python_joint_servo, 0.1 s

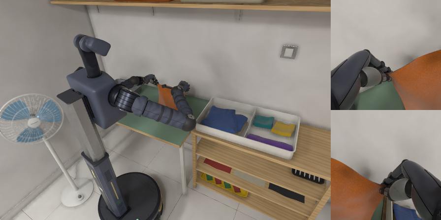R joints 47 47 -63 108 11 -40 69, 619 -121 1047, 44 32 -84, 85 15 50, 0, tips 15 37 125, 18 50 125, 4 49 127, -13 47 122, -27 49 110. L joints 23 24 -39 118 -12 -69 60, 578 106 1046, 51 -15 -84, -86 -15 -49, 0, tips 15 -43 126, 25 -53 126, 3 -49 127, -13 -47 122, -28 -49 110. Torso joints 807. Base. Camera -410 -980 1880, 56 57 -60, 67 -74 -9
right.servo_j([0.817, 0.812, -1.091, 1.886, 0.184, -0.691, 1.205])
right.gripper.move(0.000)
right.move_thumb(0.015, 0.037, 0.125)
right.move_index(0.018, 0.050, 0.125)
right.move_middle(0.004, 0.049, 0.127)
right.move_ring(-0.013, 0.047, 0.122)
right.move_little(-0.027, 0.049, 0.110)
left.servo_j([0.394, 0.425, -0.680, 2.064, -0.216, -1.198, 1.050])
left.gripper.move(0.000)
left.move_thumb(0.015, -0.043, 0.126)
left.move_index(0.025, -0.053, 0.126)
left.move_middle(0.003, -0.049, 0.127)
left.move_ring(-0.013, -0.047, 0.122)
left.move_little(-0.028, -0.049, 0.110)
torso.move(0.807)
base.move(0.000, 0.000, 0.000)

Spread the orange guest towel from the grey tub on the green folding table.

right.servo_j([0.861, 0.796, -1.122, 1.829, 0.198, -0.667, 1.211])
right.gripper.move(0.001)
right.move_thumb(0.017, 0.060, 0.116)
right.move_index(0.019, 0.037, 0.121)
right.move_middle(0.005, 0.041, 0.123)
right.move_ring(-0.013, 0.048, 0.122)
left.servo_j([0.425, 0.414, -0.677, 2.008, -0.200, -1.156, 1.042])
left.move_thumb(0.017, -0.068, 0.116)
left.move_index(0.020, -0.037, 0.120)
left.move_middle(0.005, -0.041, 0.122)
left.move_ring(-0.013, -0.048, 0.122)
base.move(-0.014, 0.000, 0.004)
